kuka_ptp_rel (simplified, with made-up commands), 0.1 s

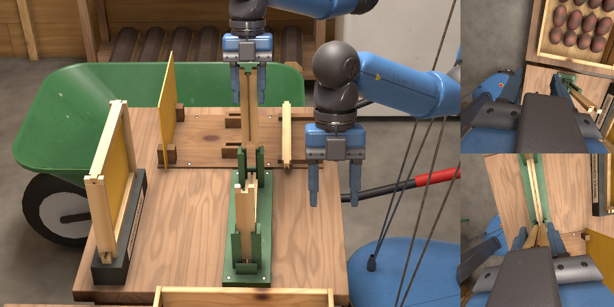R joints -23 26 92 16 -104 -44, 552 48 237, 10 33 -94, 95 -30 0, 38. L joints 12 12 110 -18 -112 52, 494 372 225, 10 32 -94, 95 -30 -1, 56. Torso joints 806. Base. Camera 868 1287 1052, -17 -78 -60, -97 24 -4

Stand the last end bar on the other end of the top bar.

R: PTP_REL {A1 0.08, A2 -0.28, A3 -0.17, A4 0.01, A5 0.42, A6 -0.19}
R: GRIP(28.2)
L: PTP_REL {A1 -0.05, A2 -0.01, A3 0.03, A4 -0.03, A5 -0.02, A6 0.03}
